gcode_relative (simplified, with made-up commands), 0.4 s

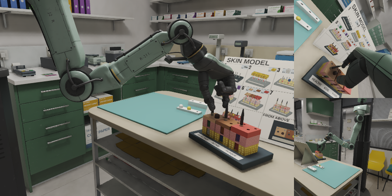R 447 -389 136, -12 -32 -94, 94 -35 0, 20, tips 20 29 149, 20 84 151, 8 53 89, -13 48 79. Base. Camera -218 -681 347, 71 65 -27, 67 -74 1

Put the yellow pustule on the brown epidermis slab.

G91 G1 X35.4 Y40.9 Z32.3 A-0.1 B-0.4 C3.1 S19.3
M100 (thumb) -0.4 1.2 0.0
